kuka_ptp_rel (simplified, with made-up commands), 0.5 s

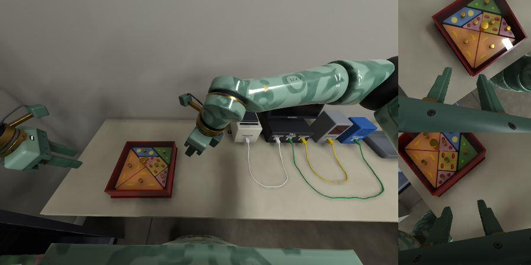R joints 102 22 -96 121 -120 77 15, 368 23 1087, 16 34 -93, 90 -43 -1, 43. L joints 123 104 -113 134 -114 93 -43, 321 376 1084, 25 -26 -93, -72 -70 0, 44. Torso joints 394. Base. Head 1 49. Camera 126 1 1428, 66 1 -75, 2 -100 0

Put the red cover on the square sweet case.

R: PTP_REL {A1 -0.28, A2 0.19, A3 -0.24, A4 0.27, A5 -0.42, A6 -0.19, A7 0.22}
L: PTP_REL {A1 0.01, A2 -0.01, A3 0.01, A4 0.07, A5 -0.02, A6 0.02, A7 0.07}
